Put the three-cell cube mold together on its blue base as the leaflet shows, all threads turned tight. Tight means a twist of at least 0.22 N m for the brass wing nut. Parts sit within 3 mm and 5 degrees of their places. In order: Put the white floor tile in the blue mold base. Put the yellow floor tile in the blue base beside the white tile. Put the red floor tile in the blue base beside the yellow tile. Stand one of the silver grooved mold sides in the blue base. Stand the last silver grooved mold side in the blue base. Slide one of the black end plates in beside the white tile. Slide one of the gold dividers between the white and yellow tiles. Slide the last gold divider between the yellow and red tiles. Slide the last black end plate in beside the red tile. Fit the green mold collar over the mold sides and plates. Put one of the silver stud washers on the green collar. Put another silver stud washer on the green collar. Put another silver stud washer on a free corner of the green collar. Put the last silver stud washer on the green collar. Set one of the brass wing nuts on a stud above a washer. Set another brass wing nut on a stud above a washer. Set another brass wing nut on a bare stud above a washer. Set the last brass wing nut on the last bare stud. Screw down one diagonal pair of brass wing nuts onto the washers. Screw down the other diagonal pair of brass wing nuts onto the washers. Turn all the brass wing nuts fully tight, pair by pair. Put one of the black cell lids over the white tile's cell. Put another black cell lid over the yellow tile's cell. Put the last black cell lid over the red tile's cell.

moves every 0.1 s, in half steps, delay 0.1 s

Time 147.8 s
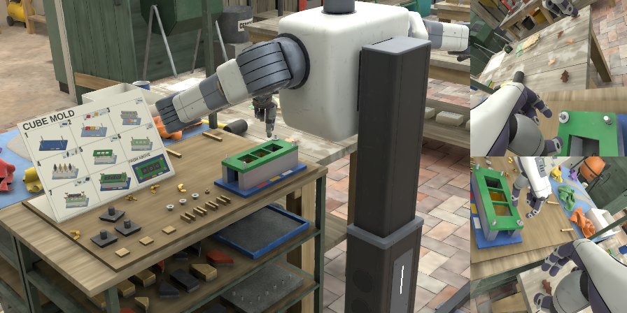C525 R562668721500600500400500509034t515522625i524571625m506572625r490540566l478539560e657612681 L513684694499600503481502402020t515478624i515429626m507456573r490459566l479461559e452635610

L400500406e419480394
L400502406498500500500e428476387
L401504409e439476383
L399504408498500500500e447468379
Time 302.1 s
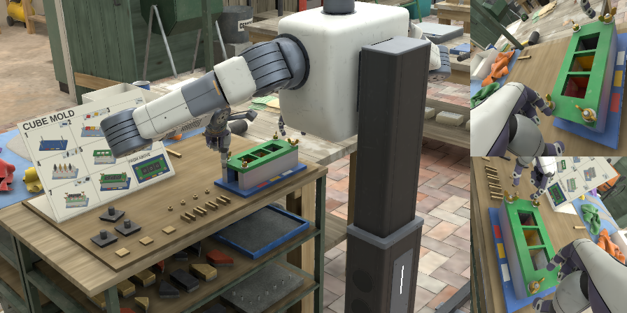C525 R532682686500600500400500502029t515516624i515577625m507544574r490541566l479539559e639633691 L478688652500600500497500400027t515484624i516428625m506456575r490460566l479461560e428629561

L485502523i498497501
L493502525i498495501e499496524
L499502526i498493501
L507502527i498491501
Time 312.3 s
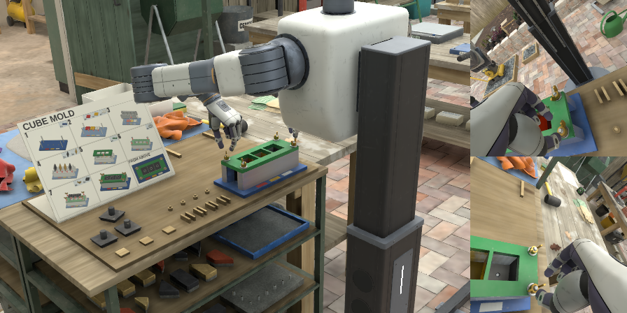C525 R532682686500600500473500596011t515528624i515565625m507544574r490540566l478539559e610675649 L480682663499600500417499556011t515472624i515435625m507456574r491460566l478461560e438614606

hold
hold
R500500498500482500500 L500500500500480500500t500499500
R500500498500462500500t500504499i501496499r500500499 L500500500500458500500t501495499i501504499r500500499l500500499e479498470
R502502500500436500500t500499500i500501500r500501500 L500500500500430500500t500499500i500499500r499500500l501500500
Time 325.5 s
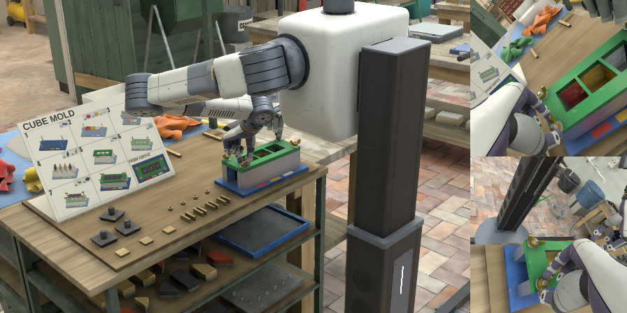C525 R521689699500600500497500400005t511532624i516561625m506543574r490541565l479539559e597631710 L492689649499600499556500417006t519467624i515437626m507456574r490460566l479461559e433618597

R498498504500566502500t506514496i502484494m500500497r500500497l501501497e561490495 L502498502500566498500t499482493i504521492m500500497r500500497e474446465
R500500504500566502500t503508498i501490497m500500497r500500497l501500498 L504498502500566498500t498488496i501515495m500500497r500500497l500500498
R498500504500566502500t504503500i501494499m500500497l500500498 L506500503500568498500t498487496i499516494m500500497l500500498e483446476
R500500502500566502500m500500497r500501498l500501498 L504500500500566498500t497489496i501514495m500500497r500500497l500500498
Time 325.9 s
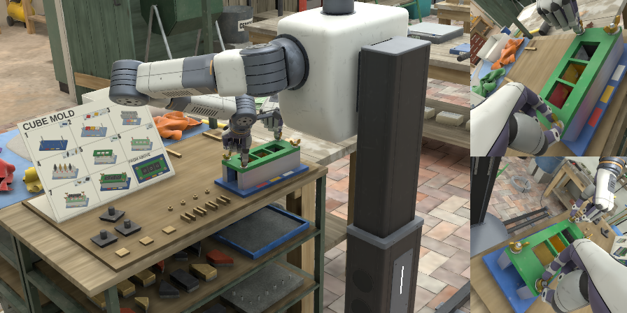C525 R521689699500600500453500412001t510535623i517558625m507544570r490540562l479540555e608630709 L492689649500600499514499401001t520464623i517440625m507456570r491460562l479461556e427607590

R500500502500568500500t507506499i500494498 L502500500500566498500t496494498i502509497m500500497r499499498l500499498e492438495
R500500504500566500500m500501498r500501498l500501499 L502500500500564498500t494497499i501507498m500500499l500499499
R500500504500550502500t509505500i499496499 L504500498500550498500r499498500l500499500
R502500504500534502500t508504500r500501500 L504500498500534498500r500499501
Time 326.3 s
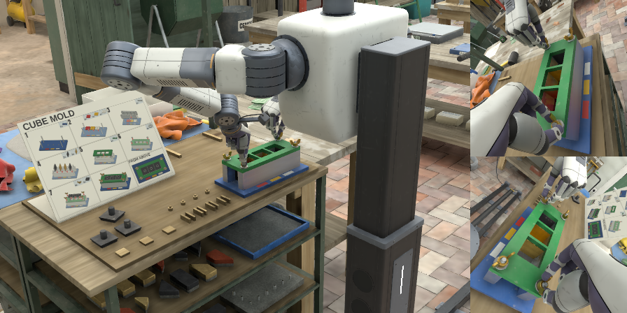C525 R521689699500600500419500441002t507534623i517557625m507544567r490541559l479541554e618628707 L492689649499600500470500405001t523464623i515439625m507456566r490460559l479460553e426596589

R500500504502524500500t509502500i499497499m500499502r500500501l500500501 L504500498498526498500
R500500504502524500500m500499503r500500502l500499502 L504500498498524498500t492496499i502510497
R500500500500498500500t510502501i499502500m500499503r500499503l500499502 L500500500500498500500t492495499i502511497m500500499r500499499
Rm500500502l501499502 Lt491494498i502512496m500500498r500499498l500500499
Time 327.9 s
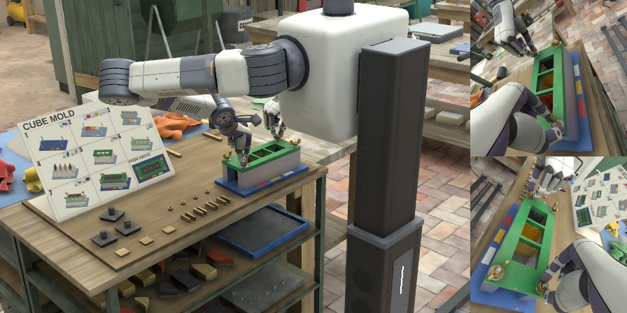C525 R521689698500600499412499453002t506532624i517557626m507543572r490541564l479539558e621628706 L492689650500600500457500410002t524464624i515439626m507456566r490458558l478459553e424606579

Lr500501502l500501502e508566461
Lt492500500m500500503r500501502e510562463
Li501505499m500500503r500501503l501501502e514564463
Lt491501500m500500503l501501502e518564464
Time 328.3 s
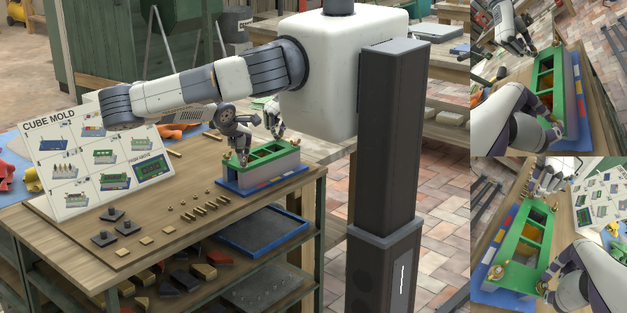C525 R521689698500600499412499453002t506532624i517557626m507543573r490541564l479539558e621628706 L492689650500600500457500410002t524464624i515438626m506456568r490459560l478460555e425619571

Lr500500502e524566466
Li500504499m500500502r500500502l500500502e526564469
R500500502500510500500 L500502498500510500500i500503499e521546476
R500500502500534500500 L502502498500534500500m500500502e504508496
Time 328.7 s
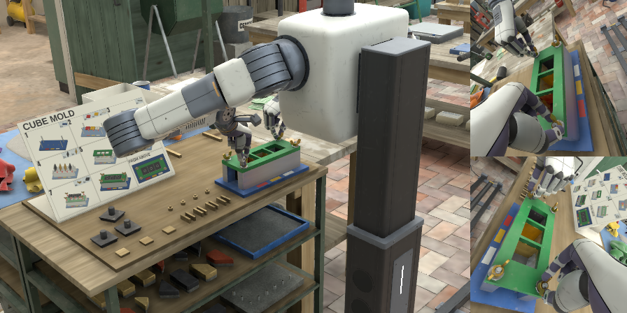C525 R521689698500600499412499453002t506532624i517557626m507543573r490541564l479539558e621628706 L492689650500600500457500410002t524465624i515438626m506456571r490459563l479461557e429632564

R500500502500556500500 L502500500500556500500
R500500502502566500500t510502501i498503500 L502500500500566500500r500500501
R502500502502562500500 L502500498500562500500i501504499
R500500500500496500500 L500500500500494500500e500502498
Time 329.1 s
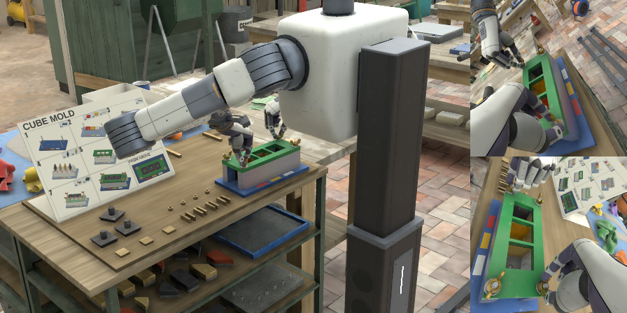C525 R521689698500600498402500481002t503533623i518557626m507543573r490541564l479539558e625627704 L492689650499600500433500426002t526463623i515436626m506456572r490459564l479461558e429630566

Le506514487
hold
L500500500500502500500
hold
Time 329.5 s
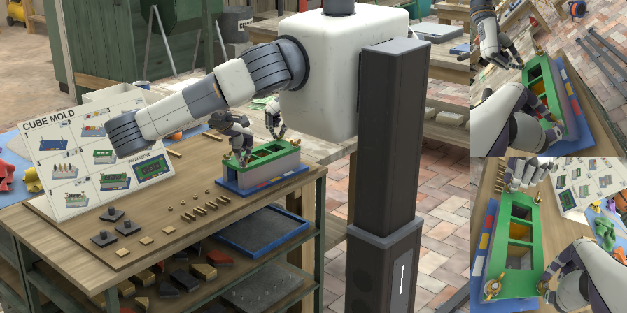C525 R521689698501600498402500478002t504533624i517558625m507543573r490541564l479539558e624626705 L492689650499600500435500424002t524464624i515437626m506456573r490459565l479461558e429631566

L500500500500504500500i501504499
R500500500500520500500 L500500500500522500500t491500500
R500500500500546500500 L500500500500546500500i501505499m500500499r500500499
R500500502502564500500 L500500500500562500500l500500499
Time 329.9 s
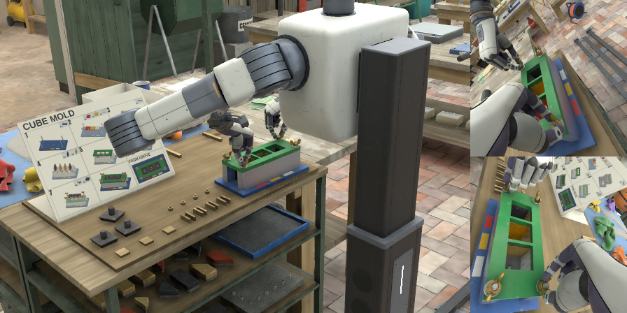C525 R521689698501600498402500482002t504533624i517558625m507543573r490541564l479539558e624626705 L492689650499600500432500427003t525464624i515437626m506456573r490459565l479461558e429630566

R500500500500498500500 L500500500500498500500
Lm500500499r500500499
hold
hold
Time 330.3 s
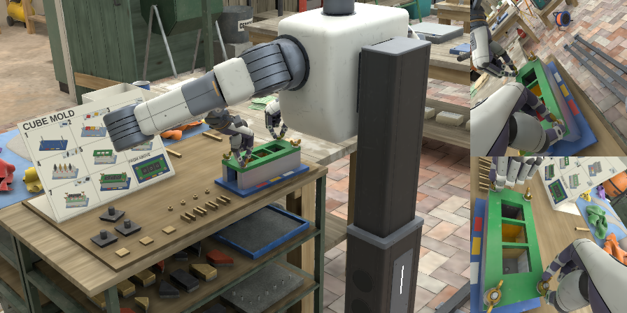C525 R521689698501600498401501490002t503533624i517558625m507543573r490541564l479539558e625626705 L492689650499600500426500432002t525464624i515438626m506456571r490459564l478461557e428629568

hold
R500500500500526500500
R500500500500552500500 Li501503499
R500500500502566498500 Lt490500500
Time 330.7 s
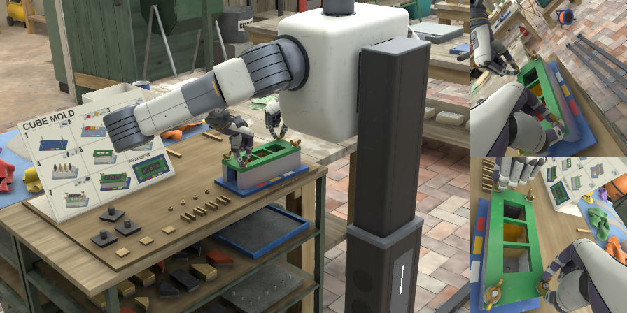C525 R521689698501600497400501494002t503533623i517557625m507543573r490541564l479539558e625626704 L492689650499600500427500432003t525465624i515438626m506456571r490459563l478461557e428629568

R500500502502564498500 Lm500500501
R500500500500484502500 L500500500500500500500t490501500r500500501l501500501
hold
hold
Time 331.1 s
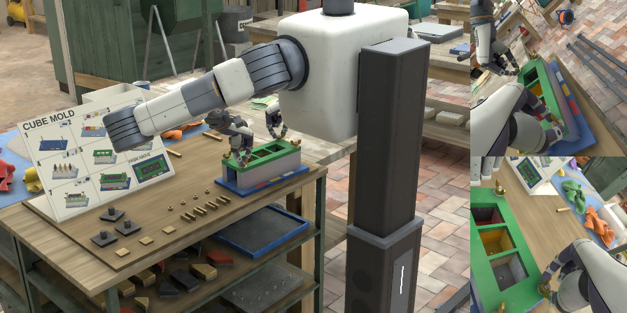C525 R521689697501600497402502520001t498534622i517557625m507543573r490541564l479539558e626629703 L491689650499600500427500432003t525464624i515438626m507456572r490459563l479461557e428629568

R500500500500498500500
hold
R500500500500490500500t513501501r500500501l500500501 L500500500500490500500t492501500
R500500500500460502500t512499501i498504500m500500501 L502498500500464500500t491503501i500501500m500500501r500500501l500500501
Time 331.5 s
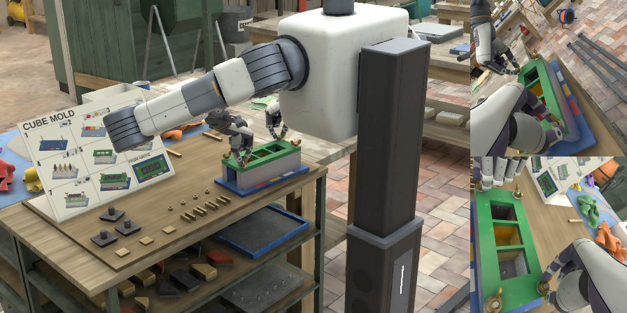C525 R521689698501600497400501506002t502533623i517557625m507543573r490541564l479539558e626627704 L491689650499600501427500431003t525465624i515438626m507456572r490459564l479461558e428629568

R500494500500434502500t511497501i498507500r500499501 L502492498500440500500t491505501i500498500m500500502
R498472500500428504500t511496501i499508500r500499501 L500472498502434500500t492506500i500496500r500500502l500500501
R496454498500436504500t510496501i499507501 L498456500502442500500t494505500i500496500l500500501
R498462496500460502500t508498500i499504500 L498464502502464500500t496503499
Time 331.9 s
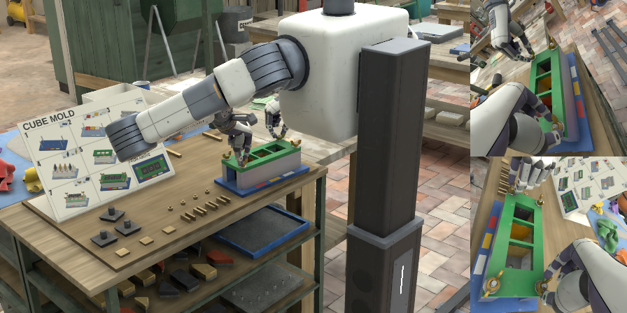C525 R521687698501600497404500470009t510529624i515563625m507544574r490540566l478539559e623624706 L492687650499600500454499411008t518470625i515437626m507456574r490459565l479461559e430633564

R500484498t503499500i500501500 Lt499501500
R502498502500498500500t499500500 L502498500
R500500502
hold
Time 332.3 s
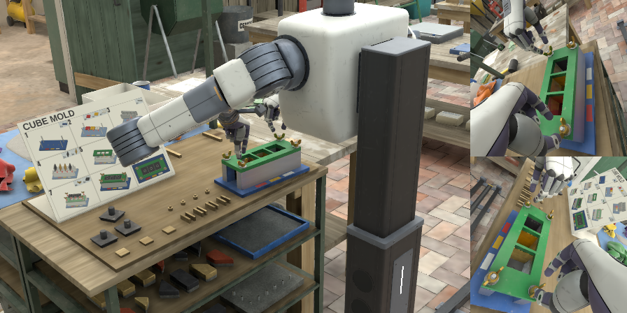C525 R521682697501600497411499454012t516528624i515566625m507544574r490540566l478539559e621623707 L491682650499600501469500405012t514472624i515434626m507456574r490459566l479461560e431635563

L500500500
R502500498500498500500 L498500504500498498500
R509500491500490500500 L488500515500488498500
R518500482500478500500 L474500531500478500500
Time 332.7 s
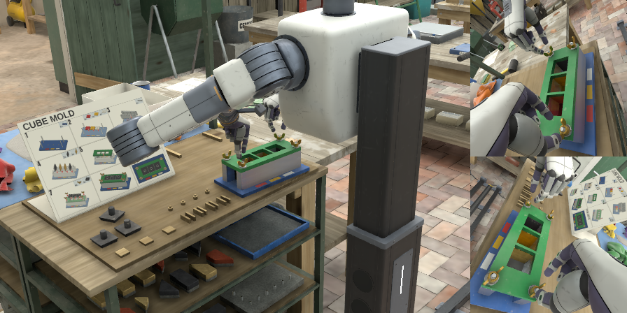C525 R521682697501600497412499453012t515528625i515566625m507544574r490540566l478539559e621624707 L491682651499600501469500405012t515472625i515434626m507456574r490459566l479461560e431635563

R530500467502460500500 L460500550498466500500
R541500456502448500500e502490502 L451500561498458498500
R546500451502442500500 L455500557500460498500
R543498454502444502500 L467500541500472500500
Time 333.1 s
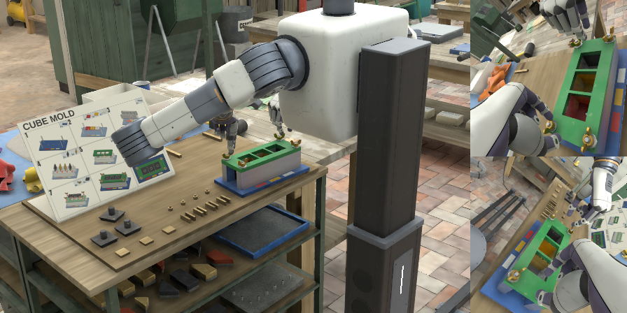C525 R528682690501600499428500430012t515528625i515566625m507544574r490540566l478539559e622623707 L483682661501600500493500400012t515472625i515434626m507456574r490459566l479461560e432637568

R534498462502454502500 L482500520500484500500
R525500473500468500500 L493498507
R511500487500484500500
hold
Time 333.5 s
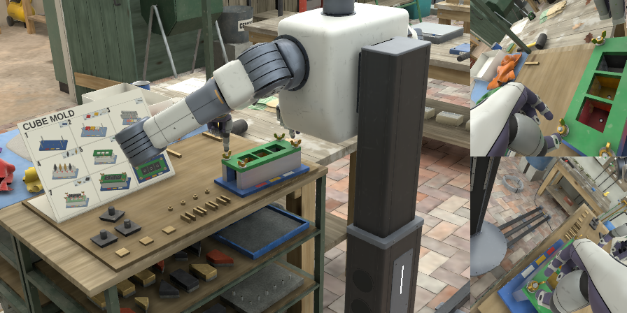C525 R534682684500600500451500413012t515528625i515566625m507544574r490540566l478539559e623622707 L480682665501600500503500400012t515472625i515434626m507456574r490459566l479461560e434639571

hold
R500502502t500501500 L500502500t501499500i500501500
R502514502500504500500t500504499i500498499 L500514500502504502500
R502526502500508500500t501508498i501493498m500500498r500501498l501500499 L502526500502506502500t500499500
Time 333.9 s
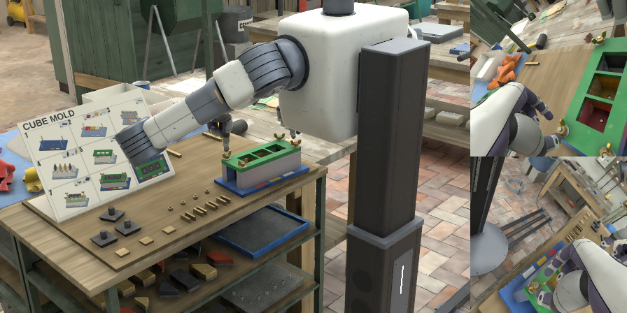C525 R534682684500600500452500412011t515528625i515566625m507544574r490540566l478539559e623622707 L480682665501600500503500400011t515472625i515435626m507456574r490459566l479461560e434639571

R502534502t500502500i500499500m499500500r499500500l500500501 L502534500500506502500
R502532502t500504499i500497500m500500499r500500499l500500499 L502532500
R500522500t499495501i499503501m500500502r500500501l500500501 L500522500
Rm500500501
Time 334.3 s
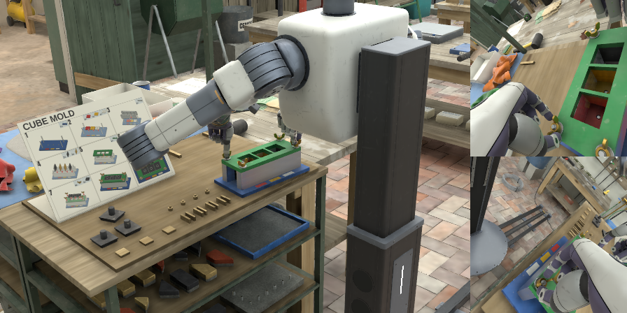C525 R534688684500600500449500414004t515534623i516562625m506543573r490540565l478539559e623624706 L480688665499600500500500400011t515471625i515435626m507456574r490459566l479461560e435641570

Ri499503501
hold
L500500500
R500500500500520500500t501504499i501496499 L500502500500520500500t500496499i500505499
R500500500500558498500t502517495i503484495m500500498r500500498l500500498 L500502498498558500500t501484495i502517495m500500498r500500498l500500498e472452503
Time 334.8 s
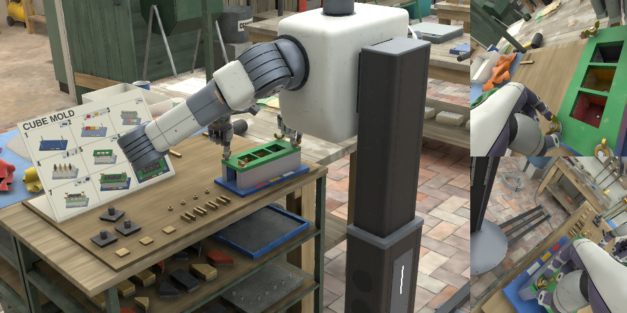C525 R534689684500600500449500414010t515529624i515565626m506543574r490540566l479539560e623624706 L480689665499600500500500400011t515471625i515435626m507456574r490459566l479461560e435641570

R502500500500580498500t501506499i501494499m500501500r499500500l501500500 L498500500500580500500t501494499i501506499m499500500r500501500l500500499
R502498500500580500500t502517494i503482493m500500498r500500498l500500498 L498496500500580500500t502485495i503517494m500500498r500500498l500500498
R502498500502572502500t504522491i503477490m500500497r500500497l500500497 L502498500500572498500t501474489i505528487m500500497r500500497l500500497
R502500502502568502500t505518493i502481492 L504498498500566498500t499474488l501500497
